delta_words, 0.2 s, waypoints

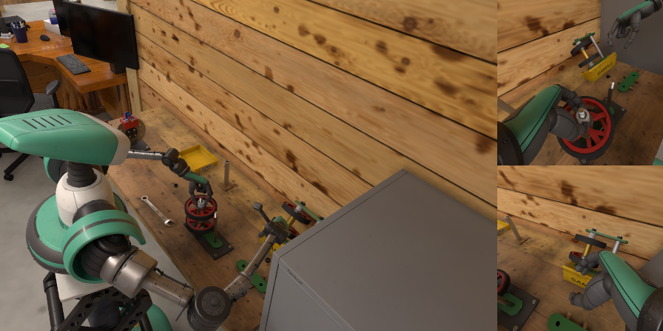R 142 1020 915, -36 86 35, 71 1 71, 44, tips 15 17 124, 24 76 126, 6 76 125, -10 40 66, -21 39 59. L -118 1051 1084, 12 89 -45, -97 1 -25, 21, tips 15 -28 124, 23 -64 125, 7 -64 125, -10 -42 59, -21 -41 54. Base. Camera 1218, 5 62 79, 100 -7 0

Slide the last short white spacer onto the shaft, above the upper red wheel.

R right 1 open 1t500499500m500500500r500500500l500500500 L down 2 tipaway 0 close 15t500494499i499503499m500501500r500499499l501500499 B500500500
